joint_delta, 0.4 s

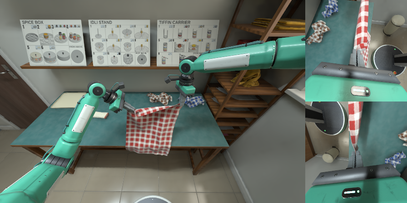R joints 120 30 -125 99 119 -72 129, 577 -160 1097, -10 0 -99, 96 25 -10, 2. L joints 36 26 -21 112 71 -98 138, 563 117 1064, 14 -64 -76, -99 -3 -15, 2. Torso joints 708. Base. Head 0 42. Camera 139 0 1506, 74 0 -67, 0 -100 0

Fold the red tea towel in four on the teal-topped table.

R432447502344523475409498 L543474477364490516434498 B500500500
